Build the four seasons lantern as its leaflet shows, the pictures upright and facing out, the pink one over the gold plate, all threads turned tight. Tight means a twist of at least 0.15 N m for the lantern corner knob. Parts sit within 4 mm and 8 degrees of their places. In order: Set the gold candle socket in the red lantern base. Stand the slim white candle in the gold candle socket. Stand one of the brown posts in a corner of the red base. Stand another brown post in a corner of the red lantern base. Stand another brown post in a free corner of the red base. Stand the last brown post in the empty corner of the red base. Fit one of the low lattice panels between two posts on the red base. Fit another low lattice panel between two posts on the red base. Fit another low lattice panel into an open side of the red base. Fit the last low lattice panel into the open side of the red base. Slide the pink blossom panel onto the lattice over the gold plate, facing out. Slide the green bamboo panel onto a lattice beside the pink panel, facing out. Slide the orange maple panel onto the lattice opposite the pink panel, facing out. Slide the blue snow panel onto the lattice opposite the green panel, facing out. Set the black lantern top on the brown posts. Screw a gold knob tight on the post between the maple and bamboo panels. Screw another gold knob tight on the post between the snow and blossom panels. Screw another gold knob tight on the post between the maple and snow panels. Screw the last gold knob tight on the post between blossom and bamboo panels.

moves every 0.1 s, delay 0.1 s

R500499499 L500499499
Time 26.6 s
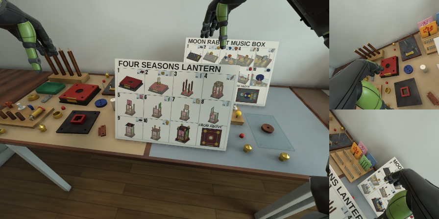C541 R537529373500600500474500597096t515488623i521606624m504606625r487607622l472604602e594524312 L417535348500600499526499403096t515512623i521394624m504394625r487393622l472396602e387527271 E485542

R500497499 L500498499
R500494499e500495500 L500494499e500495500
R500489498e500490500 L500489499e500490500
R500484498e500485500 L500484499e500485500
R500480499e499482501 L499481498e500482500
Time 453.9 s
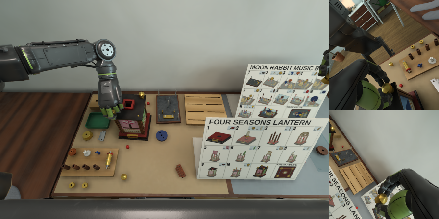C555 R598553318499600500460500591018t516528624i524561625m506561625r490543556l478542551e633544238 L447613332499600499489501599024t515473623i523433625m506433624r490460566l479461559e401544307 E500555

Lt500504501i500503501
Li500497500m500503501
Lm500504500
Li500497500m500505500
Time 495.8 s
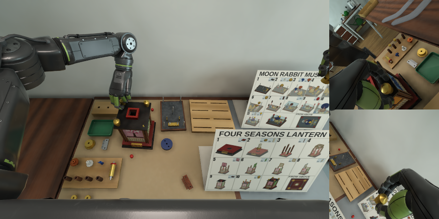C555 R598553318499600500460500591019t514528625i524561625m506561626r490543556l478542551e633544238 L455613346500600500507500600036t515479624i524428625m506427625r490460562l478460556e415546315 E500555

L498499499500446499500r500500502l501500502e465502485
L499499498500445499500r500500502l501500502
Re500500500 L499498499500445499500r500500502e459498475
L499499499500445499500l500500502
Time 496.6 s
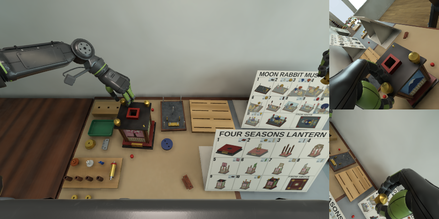C555 R598553318499600500460500591019t514528625i524561625m506561626r490543556l478542551e634545238 L455613346501600500404501529036t515479624i524428625m506428625r490460566l478461560e391545299 E500555

L500500500
L500499499500500500500
L499499499500493500500
L498499499500473500500e486494486
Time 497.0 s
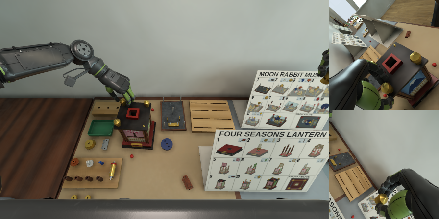C555 R598553318499600500460500591019t514528625i524561625m506561626r490543556l478542551e633545237 L455613346500600500404500528036t515479624i524428625m506428625r490460566l478461560e390545298 E500555

L498499498500458500500
L499498498500457499500e483482479
L500499498501463499500
L500499499500467500500
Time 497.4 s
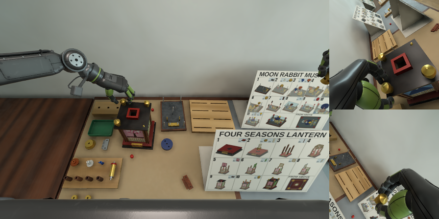C555 R598553318499600500460500591019t514528625i524561625m506561626r490543556l478542551e634545238 L455614346500600500402500480036t515479624i524428625m506428625r490460566l478461560e384540292 E500555

L500499500500470499500
L500499500500473499500e502482498
L499499498500476500500e499495498
L500499498500476500500e495509497
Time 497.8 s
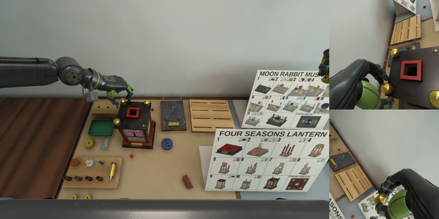C555 R598553319499600500460500591019t514528625i524561625m506561626r490543556l478542551e633544238 L455613346499600500423500436036t515479624i524428625m506428625r490460566l478461560e383531289 E500555

L499500499500473500500
L498499500500468500500
L499498501500465499500
L500498501501460499500
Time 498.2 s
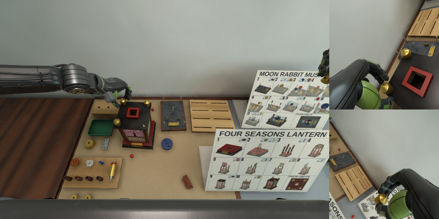C555 R598553319499600500460500591019t514528625i524561625m506561626r490543556l478542551e634545238 L455613346499600500456499410036t515479624i524428625m506428625r490460566l478461560e383537290 E500555

L500499500500452500500
L500499500500447500500e531504533
Rt501509497i499496499m500496498 L500499499500446499500
L500499499500445500500e542505534
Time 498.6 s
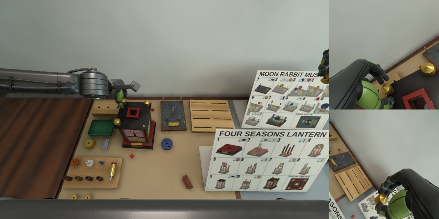C555 R598553319499600500460500591019t514528625i524561625m506561626r490543556l478542551e634545238 L455613346499600500515500401036t515479624i524428625m506428625r490460566l478461560e390540298 E500555

L499500499499445500500
L499500499499445500500t500498500i500501500m500502500e539511525
L499500498499445500500t500493499i500503499m500504499r500500498l501500498e539505521
L499499498500455500500t500498500i500501500m500501500r500501500l501500500e532493515
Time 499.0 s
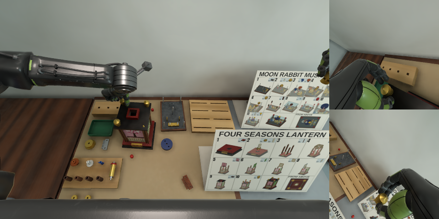C555 R598554318499600500460500592018t515528624i523562626m506561626r490543556l478542551e633545237 L454614346500600500587500451034t515477624i524428625m506429625r490460566l478461560e410544312 E500555

Rt501509498m500495498 L499499498500477500500t500501500i500501500r500500501
L499498499500493500500r500500501l500500501
Rt501510498i499495498
hold
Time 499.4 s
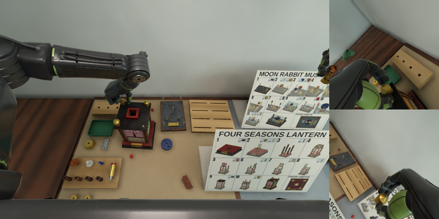C555 R598553318499600500460500591018t515528624i523562626m506561625r490543556l478542551e633545238 L454613346500600500598500480032t515477624i524430625m506429625r490460566l479461560e414542314 E500555

L499500499
hold
L499500499
hold
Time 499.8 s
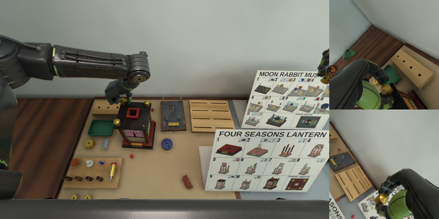C555 R598553318499600500460500591018t515528624i523562625m506561625r490543556l478542551e633545238 L455613346500600500598500480032t515477624i524430625m506429625r490460566l479461560e414542314 E500555

hold
Lt500496500i500504500m500505500
L498499499500501500500
Lt500496500i500504500m500505500
L499499499500501500500t500496500i500504500m500505500
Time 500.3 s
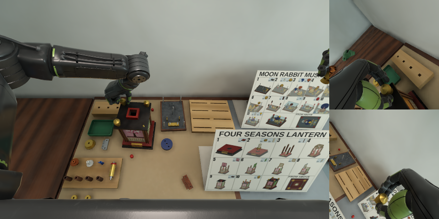C555 R598553318499600500460500591018t515528624i523562625m506561625r490543556l478542551e633545238 L454614346500600500598500479025t515474624i524433625m506434625r490460566l479461560e414542314 E500555

Li500504500m500505500
L499499499500501500500t500502500i500504500m500505500
Lt500502500i500504500m500500499
L499499499500504500500i500505500
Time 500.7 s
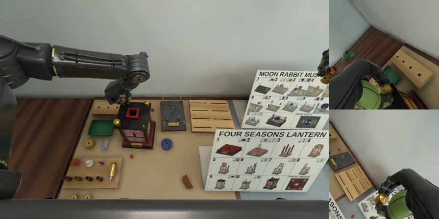C555 R598553318499600500460500591018t515528624i523562625m506561625r490543556l478542551e633545238 L454613346499600499598500478021t515474624i524438625m506438626r490460566l479461560e414542314 E500555

L499499499500523500500i500505500e490492495
L499499499500543500500t500497500i499500500m500501500
L499499498500552500500t500492498i499501499m500503499r500500499l500500499e468486482
L499499498500554500500t500488497i499503498m500505498r500500497l501500497
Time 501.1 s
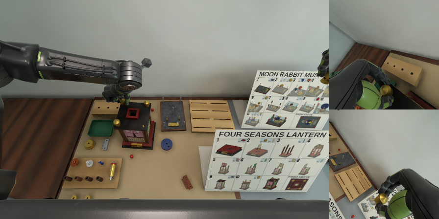C555 R598554318499600500460500591018t515528624i523562625m506561625r490543556l478542551e633545237 L454614346499600499580500440020t515474625i524440626m506437625r490460566l479461560e409539311 E500555

L499499498501555500500i499506498e460492472
L499498499501555500500m500505499r500500497l501499497
L499498499500555500500r500500497l501500497e462496466
L498498499500553500500r500500497l500500498
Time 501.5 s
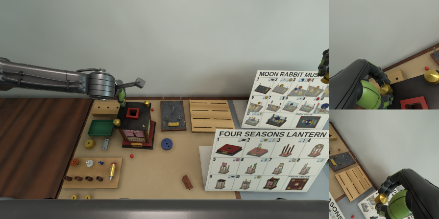C555 R598553318499600500460500591018t515528624i523562625m506561625r490543556l478542551e633545238 L455614346499600499502499400018t516472624i524440625m507439625r490460562l479460556e389535297 E500555

L498499499500547499500r500500497l500500498e478492475
L498499499500540499500e490484485
L498499499500535499500r500499497l500499498e501477494
L498499499500529500500
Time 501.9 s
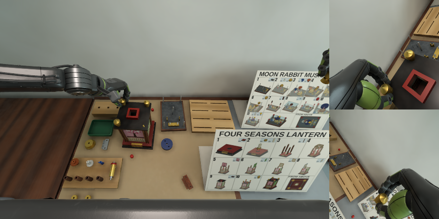C555 R598553318499600500460500591018t515528624i523562625m506561625r490543556l478542551e633545238 L455614346499600500443499418018t516472624i524440625m507438625r490460559l479460553e385529290 E500555

L497498500500523500500
L497498501500519500500t498491498r500499499l500499498e502496501
L497499501501519500500
L498499500500520499500e489527497
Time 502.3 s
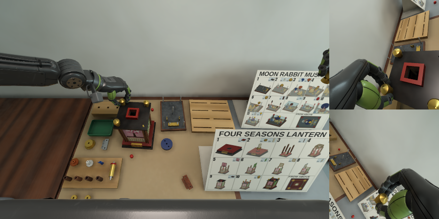C555 R598553318499600500460500591018t515528624i523562625m506561625r490543556l478542551e633545238 L455614346499600500420499440018t516472624i524439625m507439625r490459557l478459551e385527290 E500555

L497498501500522500500r499499499
L497499501500527500500
L498499501500532500500
L498498500499536500500
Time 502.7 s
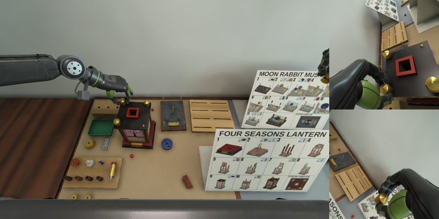C555 R598553319499600500460500591018t515528624i523562625m506561625r490543556l478542551e633545238 L455614346499600501405500470018t516471624i524439626m507438625r490458556l478459551e383536290 E500555

L498499501499544500500
L498499501499551500500e528512529
L498498501500555499500t497492498m499505498r500499499
Rt500510498i500495499 L499498501500555500500e540505532
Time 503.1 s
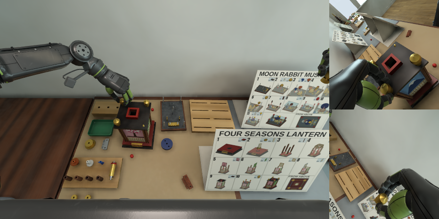C555 R598553319499600500460500591018t515528624i523562625m506561625r490543556l478542551e633545238 L455614346500600501411500545018t516471624i524439626m506438625r490458556l478459551e394545302 E500555

L499498500499555500500
L499498500499555501500e545502528
L500499501500554501500
L500498500500555500500e539496518
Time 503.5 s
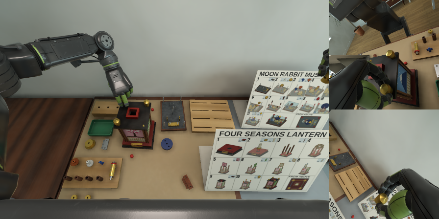C555 R598553318499600500460500591018t515528624i524561626m506561625r490543556l478542551e633545238 L454614346501600500471500596017t515471624i524439625m506438625r490457556l478459551e411547312 E500555

L500498499500555500500
L500498499500549501500t499495499i500504499m500504499
Rt500511497i499494498m500494498 L500498499500528501500t500499500i500501500m500501500
Lt500501500i500498500m500498500
